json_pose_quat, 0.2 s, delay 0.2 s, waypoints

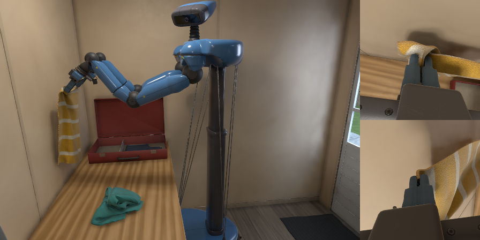R 779 -89 602, 68 1 -73, -73 0 -68, 2. L 779 115 600, 68 0 -74, 0 -100 0, 7. Base. Camera 298 1510 785, -11 -96 -27, -99 12 -2
{"right": {"position": [0.779, -0.089, 0.602], "rotation": [0.262, -0.658, 0.657, -0.258], "gripper": 0.002}, "left": {"position": [0.779, 0.115, 0.600], "rotation": [0.001, 0.932, 0.001, 0.364], "gripper": 0.007}, "base": [0.000, 0.000, 0.000]}

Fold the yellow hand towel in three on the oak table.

{"right": {"position": [0.779, -0.090, 0.602], "rotation": [0.261, -0.658, 0.657, -0.259], "gripper": 0.000}, "left": {"position": [0.779, 0.116, 0.601], "rotation": [0.000, 0.931, 0.002, 0.365], "gripper": 0.008}}
